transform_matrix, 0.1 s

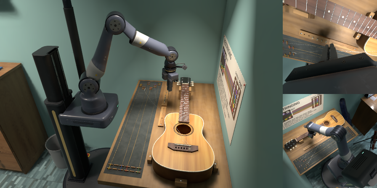R 500 134 141, -1 1 -100, 57 -82 -1, 6. Base. Camera 569 -975 816, -18 82 -54, 98 19 -4
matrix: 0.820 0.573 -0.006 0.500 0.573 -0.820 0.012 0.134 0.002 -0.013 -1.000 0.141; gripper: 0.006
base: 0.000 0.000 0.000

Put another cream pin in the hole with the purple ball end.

matrix: 0.820 0.572 -0.004 0.515 0.572 -0.820 0.006 0.082 0.000 -0.007 -1.000 0.145; gripper: 0.000
